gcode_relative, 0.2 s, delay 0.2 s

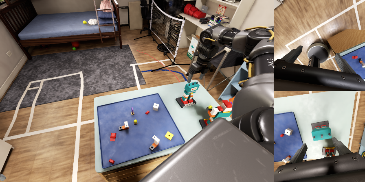R 425 -704 246, 0 0 -100, -22 -98 0, 86. L 399 320 299, 0 -1 -100, 48 -88 1, 110. Base. Camera 117 -45 778, 58 -39 -72, -56 -83 0

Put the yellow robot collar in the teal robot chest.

T1 G91 G1 X-18.6 Y41.8 Z-29.8 A-0.2 B0.0 C4.0 S58.2
